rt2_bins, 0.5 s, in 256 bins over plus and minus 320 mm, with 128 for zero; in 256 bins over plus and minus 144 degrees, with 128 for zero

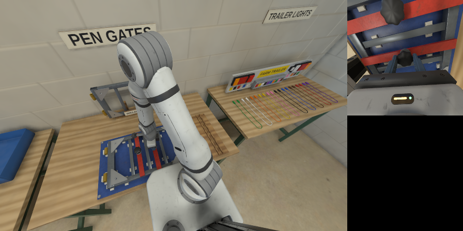R 346 149 70, 0 0 -100, 99 -12 0, 41. Base. Camera -4 126 776, 60 -20 -78, -31 -95 0

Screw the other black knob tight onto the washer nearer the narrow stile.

0 128 128 128 128 128 113 252 128 128 128
